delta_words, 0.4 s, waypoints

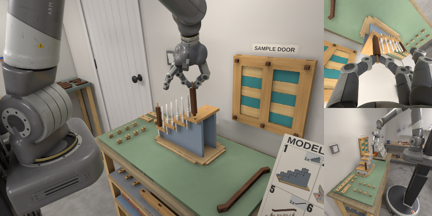R 87 264 802, 3 93 36, -94 -10 33, 2, tips 0 -15 176, 30 95 176, 0 10 178, -30 95 176. Base. Camera 647, -4 41 91, 99 11 0

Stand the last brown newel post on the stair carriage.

R down 6 tipaway 0 close 2t500511496i500501499m500482491r500501499 B500500500
